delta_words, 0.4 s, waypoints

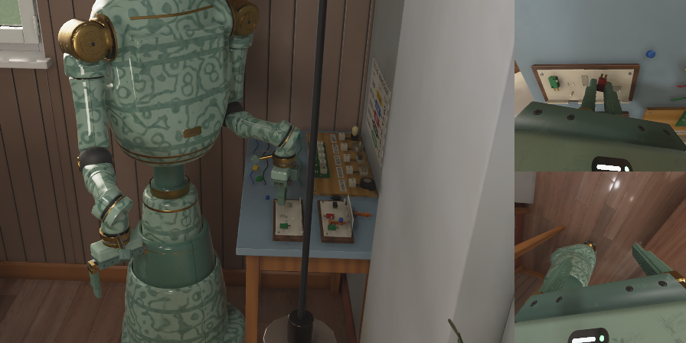R -310 910 1144, 0 100 0, -78 0 -62, 110. L 92 913 1551, 0 100 0, 27 0 96, 14. Base. Camera 972, 1 47 88, 100 -2 0

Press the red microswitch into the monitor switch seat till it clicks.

R right 0 L left 1 down 4 near 28 ccw 13 close 14 B500500500
